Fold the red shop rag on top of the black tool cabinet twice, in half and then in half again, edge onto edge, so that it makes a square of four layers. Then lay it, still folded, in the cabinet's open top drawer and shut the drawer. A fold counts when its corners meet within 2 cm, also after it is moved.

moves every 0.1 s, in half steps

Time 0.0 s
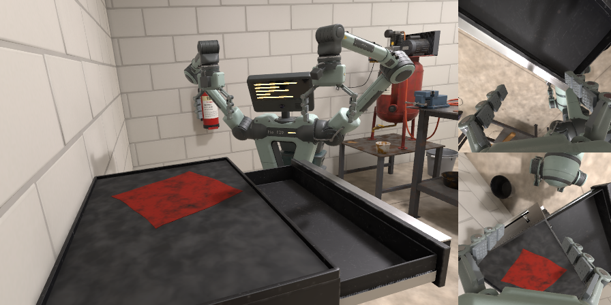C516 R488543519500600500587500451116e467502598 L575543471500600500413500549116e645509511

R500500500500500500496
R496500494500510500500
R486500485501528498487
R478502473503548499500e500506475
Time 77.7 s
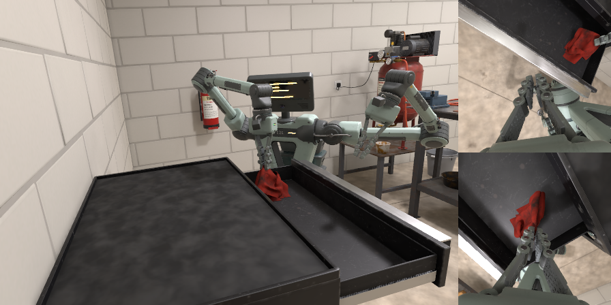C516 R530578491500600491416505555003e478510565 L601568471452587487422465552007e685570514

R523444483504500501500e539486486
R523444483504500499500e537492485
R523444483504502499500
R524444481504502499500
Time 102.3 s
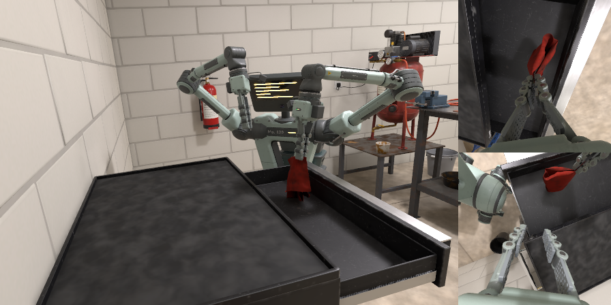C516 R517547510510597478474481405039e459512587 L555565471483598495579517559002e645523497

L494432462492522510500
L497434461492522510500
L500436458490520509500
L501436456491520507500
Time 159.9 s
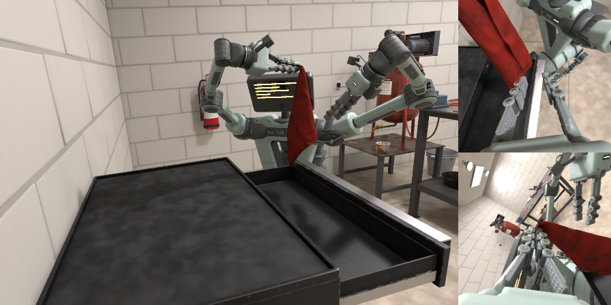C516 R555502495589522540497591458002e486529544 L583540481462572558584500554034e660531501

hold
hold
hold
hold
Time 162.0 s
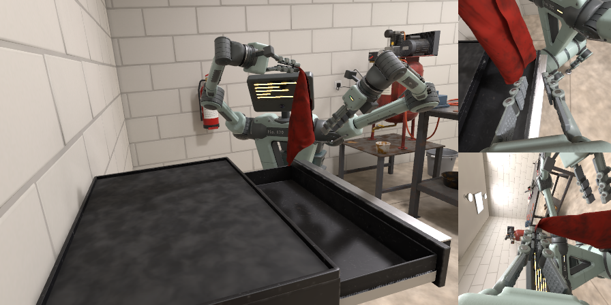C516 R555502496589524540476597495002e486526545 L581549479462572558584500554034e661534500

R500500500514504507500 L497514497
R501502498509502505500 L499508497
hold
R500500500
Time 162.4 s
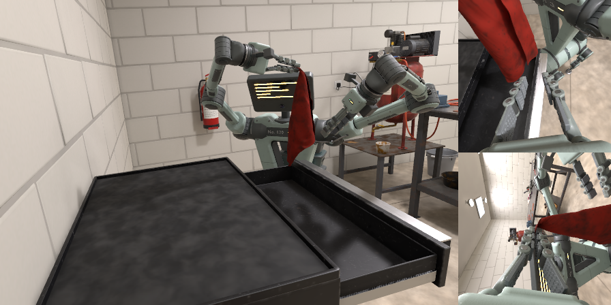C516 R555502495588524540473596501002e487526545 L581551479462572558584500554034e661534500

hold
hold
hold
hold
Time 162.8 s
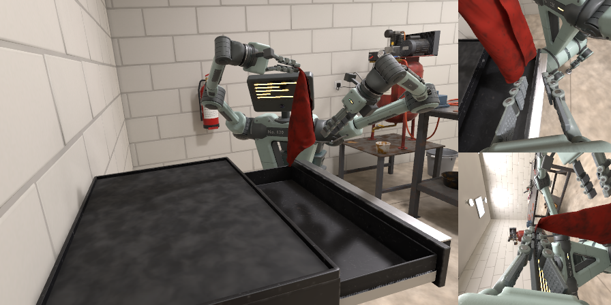C516 R555502495588524540473596501002e487526545 L581551479462572558584500554034e661534500

hold
hold
R500500500492498497500
R500500500485496495500
R500500500481496493500
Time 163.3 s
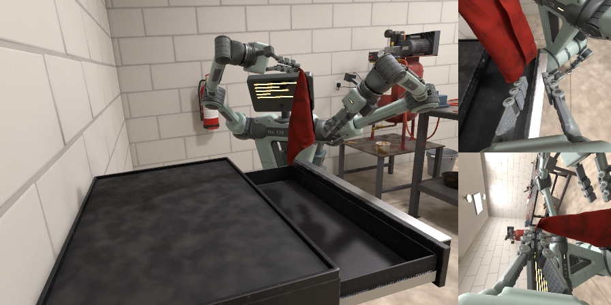C516 R555502495588525540476597493002e488526545 L581551479462572558584500554034e661534500

R500500500479494493500
R500498500479494493500
R502500501483496494500
R500500500491498497500
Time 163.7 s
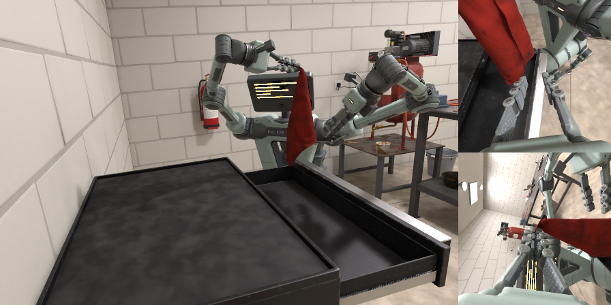C516 R555502495588526540481596479002e488526545 L581551479462572558584500554034e661534500

hold
hold
hold
hold
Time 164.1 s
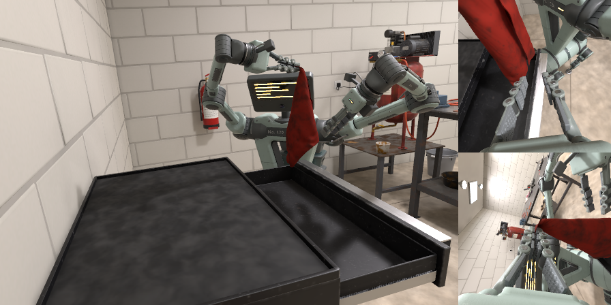C516 R555502495588526540481596479002e488526545 L581551479462572558584500554034e661534500

hold
hold
hold
hold
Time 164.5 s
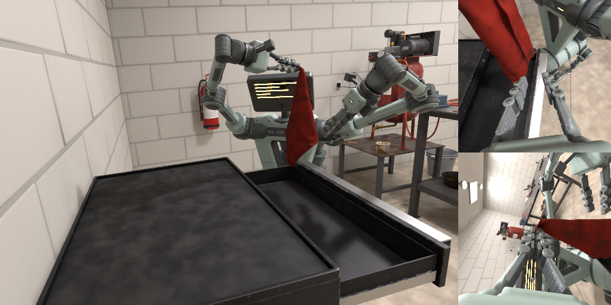C516 R555502495588526540481596479002e488526545 L581551479462572558584500554034e661534500

hold
hold
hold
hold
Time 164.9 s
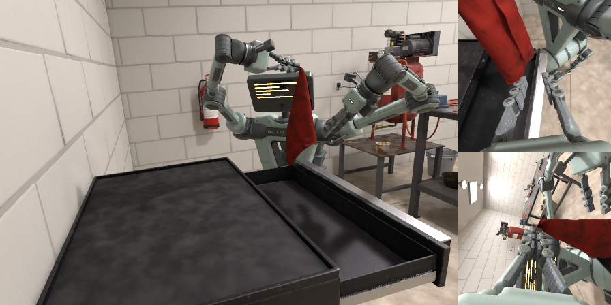C516 R555502495588526540481596479002e488526545 L581551479462572558584500554034e661534500

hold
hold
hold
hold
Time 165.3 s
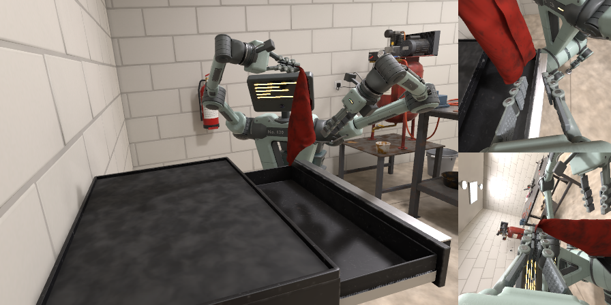C516 R555502495588526540481596479002e488526545 L581551479462572558584500554034e661534500

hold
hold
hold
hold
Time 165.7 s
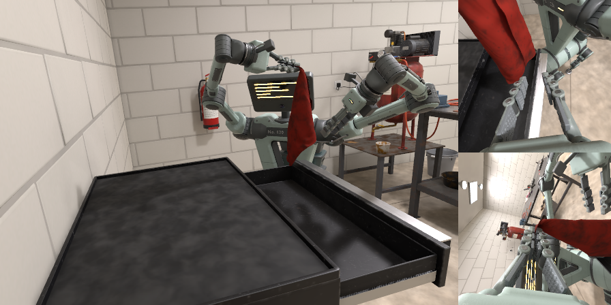C516 R555502495588526540481596479002e488526545 L581551479462572558584500554034e661534500

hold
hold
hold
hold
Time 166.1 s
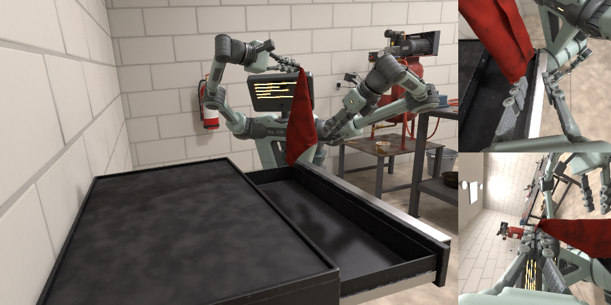C516 R555502495588526540481596479002e488526545 L581551479462572558584500554034e661534500

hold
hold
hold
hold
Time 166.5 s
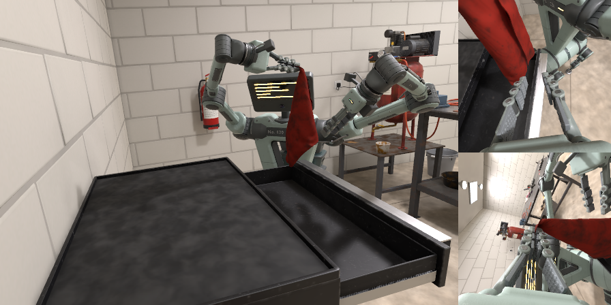C516 R555502495588526540481596479002e488526545 L581551479462572558584500554034e661534500

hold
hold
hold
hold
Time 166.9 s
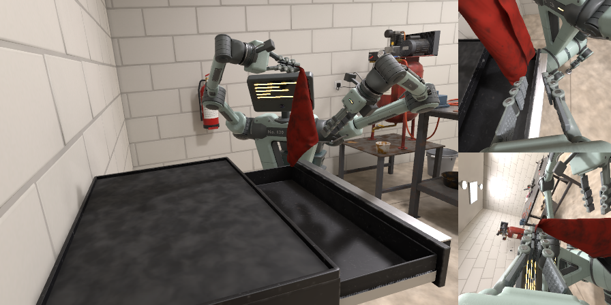C516 R555502495588526540481596479002e488526545 L581551479462572558584500554034e661534500

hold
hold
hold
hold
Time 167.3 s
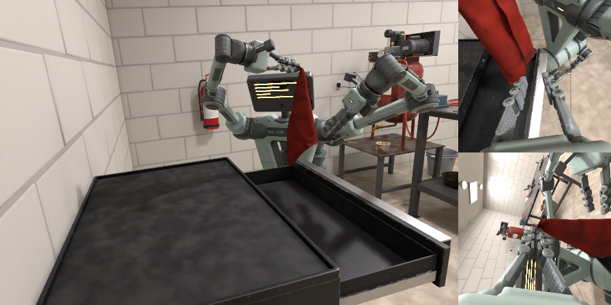C516 R555502495588526540481596479002e488526545 L581551479462572558584500554034e661534500

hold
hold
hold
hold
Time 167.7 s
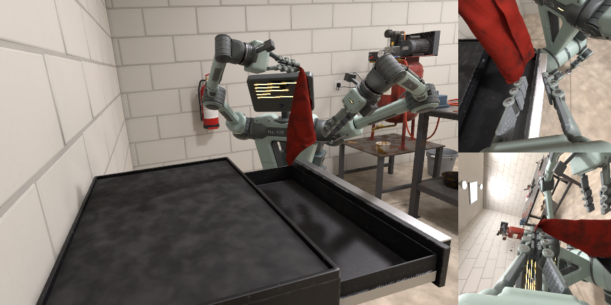C516 R555502495588526540481596479002e488526545 L581551479462572558584500554034e661534500

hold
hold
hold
L489502507
L480502516
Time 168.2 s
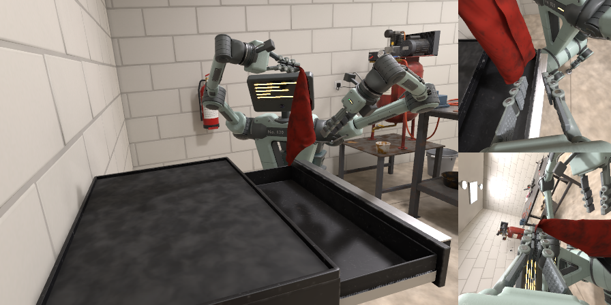C516 R555502495588526540481596479002e488526545 L580551479462572558584500554034e661534500

L476502519
L479504518
L483504519
L486502521
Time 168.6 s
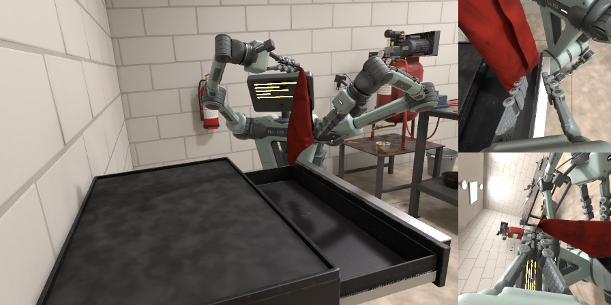C516 R555502495588526540481596479002e488526545 L575552484463572558584500554034e660533500

L487500519
L487502519
L486502521
L489500519
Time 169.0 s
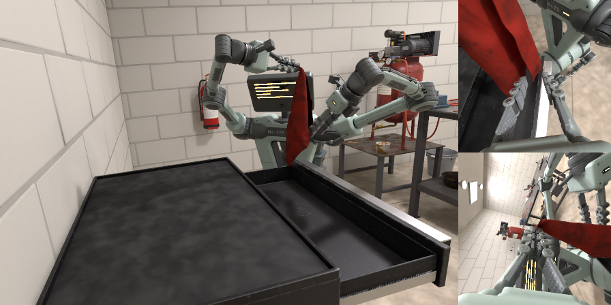C516 R555502495588526540481596479002e488526545 L572552488463572558584500554034e661533500

L489500519
L490502518
L494502511
hold
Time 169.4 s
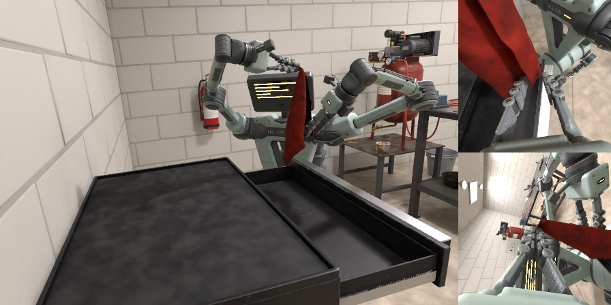C516 R555502495588526540481596479002e488526545 L570552492463572558584500554034e661533501

L500500500
hold
hold
hold
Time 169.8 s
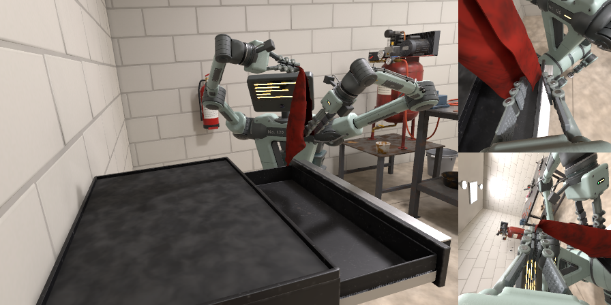C516 R555502495588526540481596479002e488526545 L570552492462572558584500554034e661533501

hold
hold
hold
hold
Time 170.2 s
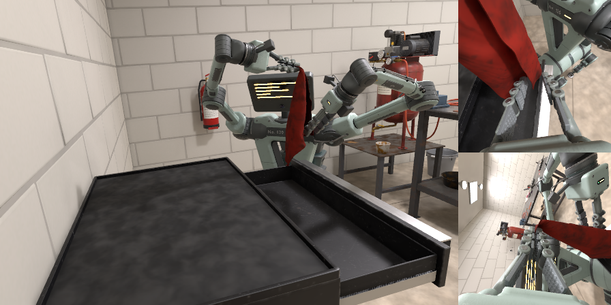C516 R555502495588526540481596479002e488526545 L570552492462572558584500554034e661533501

hold
hold
hold
hold
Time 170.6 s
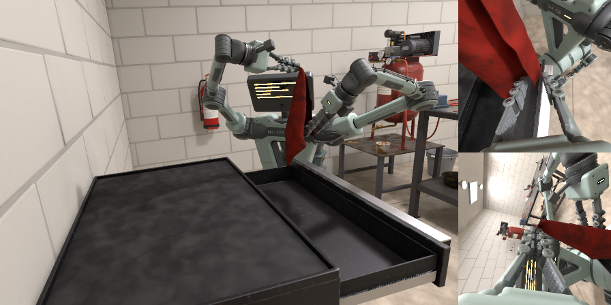C516 R555502495588526540481596479002e488526545 L570552492462572558584500554034e661533501

hold
hold
hold
hold
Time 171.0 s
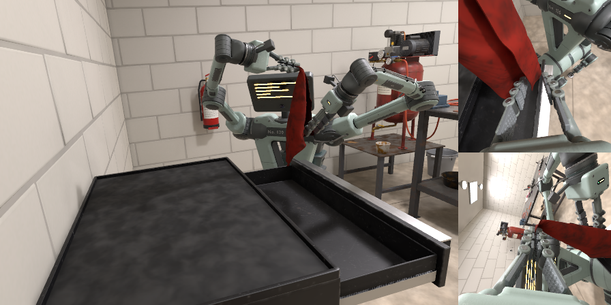C516 R555502495588526540481596479002e488526545 L570552492462572558584500554034e661533501

hold
hold
L503504492
L507508487500500500466
hold
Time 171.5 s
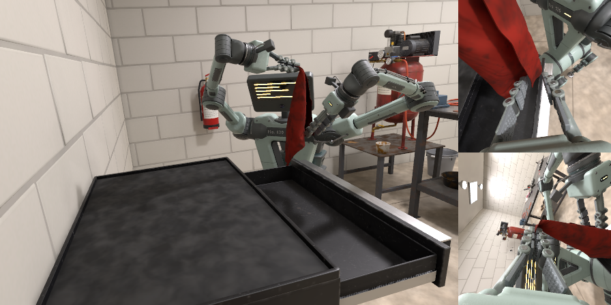C516 R555502495588526540481596479002e488526545 L571553490462572558584500554034e661533500

hold
hold
L500500500
hold
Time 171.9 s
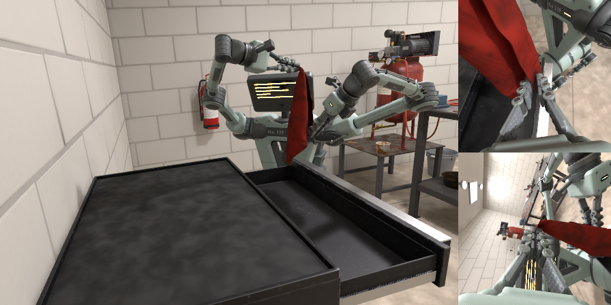C516 R555502495588526540481596479002e488526545 L571553490462572558584500554004e661533500

hold
hold
hold
hold
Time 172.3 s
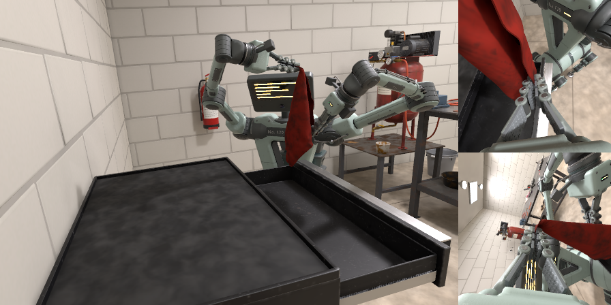C516 R555502495588526540481596479002e488526545 L571553490462572558584500554002e661533500

hold
hold
hold
hold
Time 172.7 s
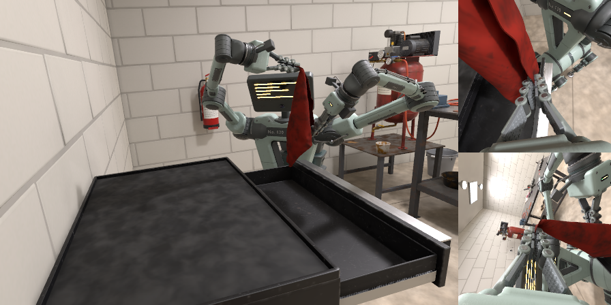C516 R555502495588526540481596479002e488526545 L571553490462572558584500554002e661533500

hold
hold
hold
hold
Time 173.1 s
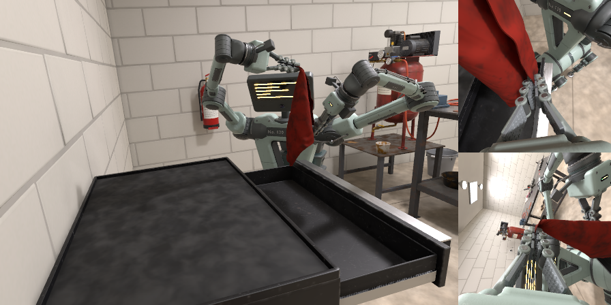C516 R555502495588526540481596479002e488526545 L571553490462572558584500554002e661533500

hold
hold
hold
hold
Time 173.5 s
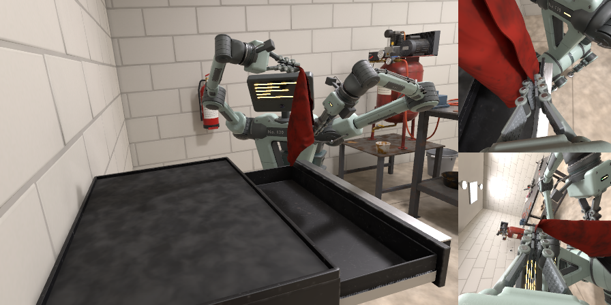C516 R555502495588526540481596479002e488526545 L571553490462572558584500554002e661533500

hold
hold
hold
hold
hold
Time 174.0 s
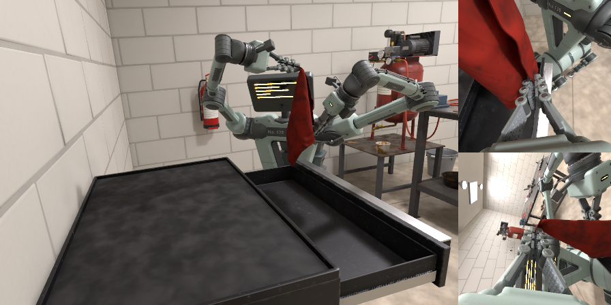C516 R555502495588526540481596479002e488526545 L571553490462572558584500554002e661533500

L498500493
R499500502499504502500 L496500486496500499500
R497500501499510504500 L498500480492502497500
R497500503501514504500 L500496477490502499500
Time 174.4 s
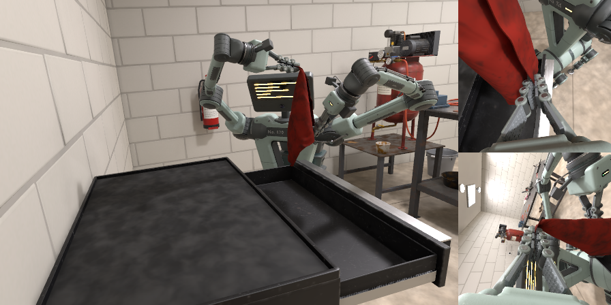C516 R555502496589528536479595479002e485525547 L570553487464575556585501553002e660532500

R495502502502518507500 L502494471488500498500
R495502502501524509500 L501494466485500499500
R494502504502528511500e455472554 L499492461482502498500
R492504506504530512500 L497488459478502496500
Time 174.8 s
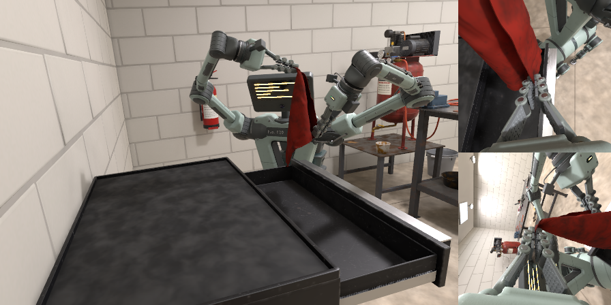C516 R554502496592534519468594487002e476521556 L570552478465581547585506552002e656529499

R492506506504532512500 L493488453476502496500
R494508506504536514500 L488486449476502496500
R494510506505538515500 L482484449474502495500
R494510506508540513500 L479484450472502495500
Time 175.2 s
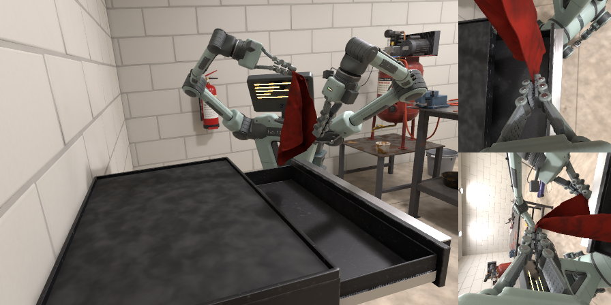C516 R552504498590543495457590501002e467515570 L568548467469590531586513549002e649524499

R492514506510542514500e490460577 L485482452470502494500
R494516506512544515500e502458579 L494480456470502494500
R495518507512546513500e509458577 L501478460470504494500
R494520504512546513500 L502478463468504493500
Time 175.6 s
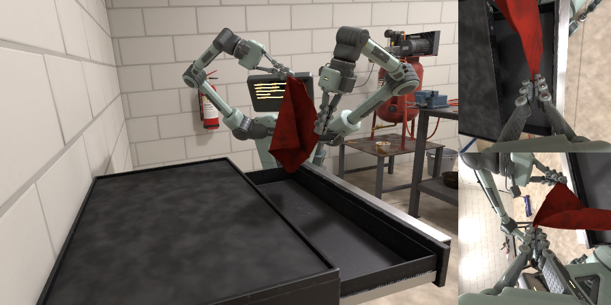C516 R551508499579553469453585525002e466506587 L566544458475596511589518543002e643518500

R494522504513546511500 L502476465468504493500
R496522505515546512500e532464560 L500476468471504492500
R496524505516546510500e530472547 L500476470471502492500
R497526503516546508500e529478538 L499474474471502492500
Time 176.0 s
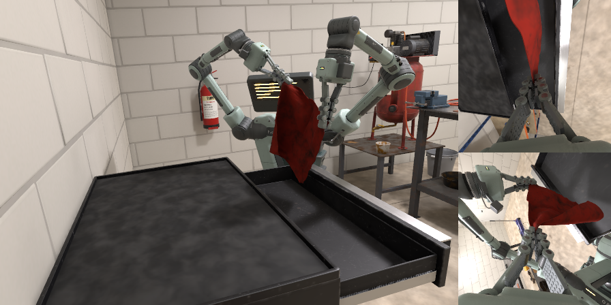C516 R550514500560562450460577549002e472499601 L567538450481598489591522536002e641514503

R497526503514544507500e530480530 L499476478471504492500
R497526503515542505500e531480521 L498476482471504492500
R497528503516542503500e529482514 L496478486475504493500
R497528503514540503500e530486506 L498480489477502492500
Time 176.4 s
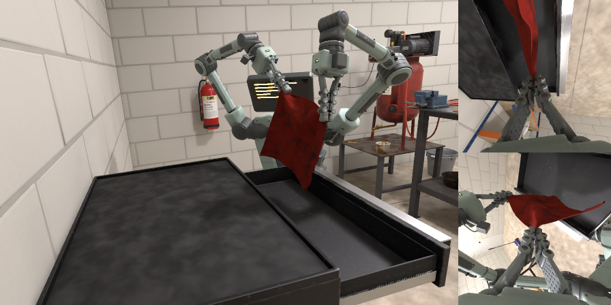C516 R549520500540570441477570568002e479494606 L566533447487594470593522529002e640510506

R497526501514536503500e529486502 L497482490477502492500
R497524501512534502500e528488499 L496482494479504493500
R497520501510530501500e525490496 L495484496483502494500
R497520501511526500500e519492494 L497486497485502495500
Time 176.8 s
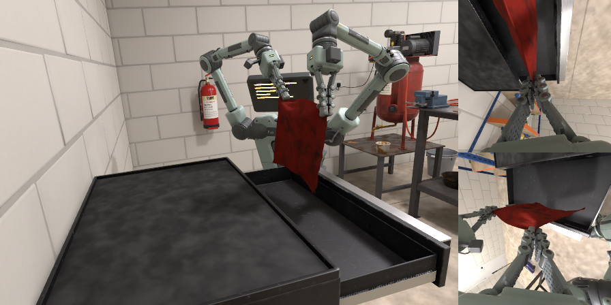C516 R548525501524576440494563577002e484492606 L565529446491590456595521524002e640508509

R498516499509522499500e515494493 L496490499487502495500
R500512500506518500500e513496494 L498492499489502496500
R500508500504512499500e506498494 L500494500492500497500
R500506500503506499500e500500494 L500496500496500499500
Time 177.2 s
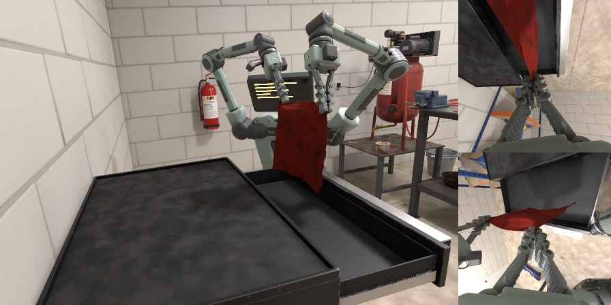C516 R548527501517579441504560580002e487491605 L565527445493586450595520522002e640506511

Re498502495 L498500499
R500502500500502500500
hold
hold
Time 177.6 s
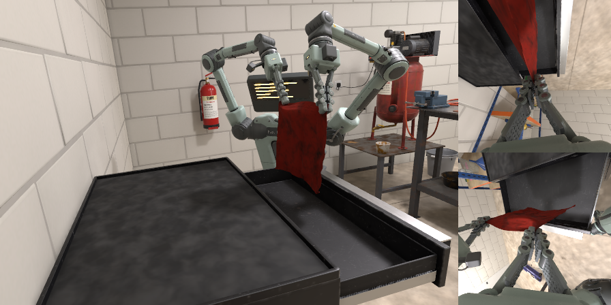C516 R548528501517579440505560580002e487491604 L565527445493586450596520522002e640506511

hold
hold
hold
hold
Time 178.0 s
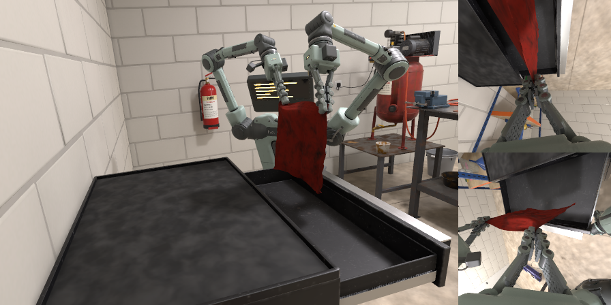C516 R548528501517579440505560580002e487491604 L565527445493586450596520522002e640506511

hold
hold
hold
hold
R516510503502500501500e498502487 L515510501501500498500
